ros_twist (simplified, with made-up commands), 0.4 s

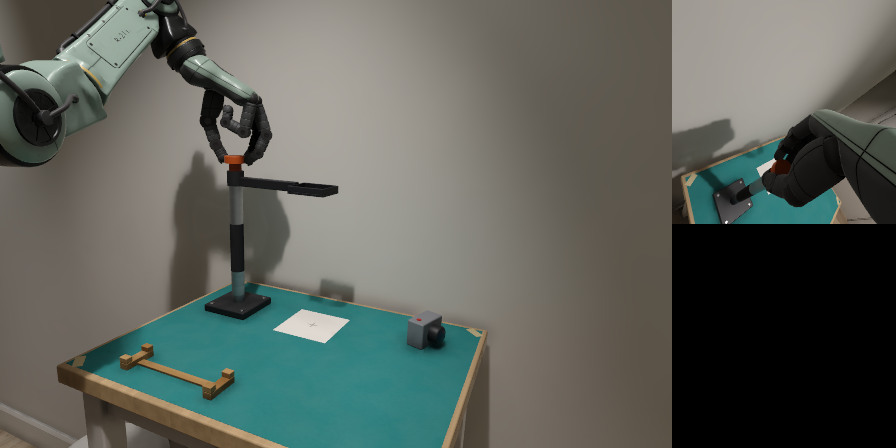R 677 54 290, 1 0 -100, 55 -84 1, 26, tips 30 35 148, 31 77 150, 8 82 150, -13 51 67. Camera 36 -457 347, 88 42 -22, 44 -90 3

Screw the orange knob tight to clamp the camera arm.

twist: {linear: {x: 0.000, y: 0.000, z: 0.000}, angular: {x: 0.00, y: 0.00, z: 0.00}}
gripper: {position: 0.037}
thumb: {thumb_x: -0.005, thumb_y: -0.018, thumb_z: 0.001}
index: {index_x: 0.001, index_y: 0.019, index_z: 0.000}
middle: {middle_x: 0.000, middle_y: 0.017, middle_z: 0.000}
ring: {ring_x: 0.000, ring_y: -0.002, ring_z: 0.005}
